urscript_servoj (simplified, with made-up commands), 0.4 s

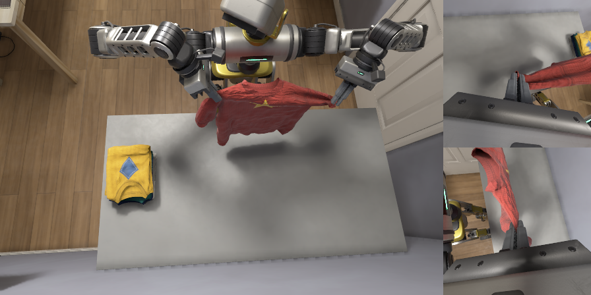R joints 151 58 -97 106 -40 87 -31, 318 -159 1256, 24 51 -83, 96 -4 26, 3. L joints 144 70 -88 123 -59 91 37, 324 214 1196, 47 -31 -83, -45 -89 8, 4. Torso joints 361. Base. Camera 639 -195 1902, -26 6 -96, 8 100 4
right: servoj([2.6326, 1.0162, -1.6937, 1.8544, -0.6965, 1.5211, -0.5421])
right: rq_move(248)
left: servoj([2.5056, 1.2241, -1.5396, 2.1479, -1.0336, 1.5828, 0.6435])
left: rq_move(246)
set_torso([0.361])
set_base([0.000, 0.000, 0.0000])

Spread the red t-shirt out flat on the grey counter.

right: servoj([2.6293, 1.0889, -1.6593, 1.9139, -0.6044, 1.5161, -0.4952])
right: rq_move(243)
left: servoj([2.4865, 1.2969, -1.5055, 2.1332, -0.8672, 1.6074, 0.5947])
left: rq_move(247)
set_base([0.000, 0.000, 0.0002])
